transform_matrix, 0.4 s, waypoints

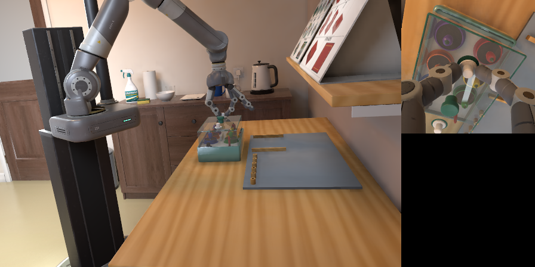R 325 462 149, 1 0 -100, 61 79 1, 17, tips 0 -21 176, 30 116 164, 0 19 178, -30 117 163. Base. Camera 1184 -564 422, -67 69 -26, 73 68 -9
matrix: -0.789 0.614 0.012 0.325 0.614 0.789 0.001 0.462 -0.009 0.008 -1.000 0.149; gripper: 0.017; thumb: 0.000 -0.021 0.176; index: 0.030 0.116 0.164; middle: 0.000 0.019 0.178; ring: -0.030 0.117 0.163
base: 0.000 0.000 0.000

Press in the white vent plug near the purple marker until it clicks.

matrix: -0.789 0.614 0.022 0.325 0.614 0.789 0.008 0.462 -0.012 0.019 -1.000 0.151; gripper: 0.022; thumb: 0.000 -0.023 0.176; index: 0.030 0.123 0.159; middle: 0.000 0.021 0.178; ring: -0.030 0.123 0.158
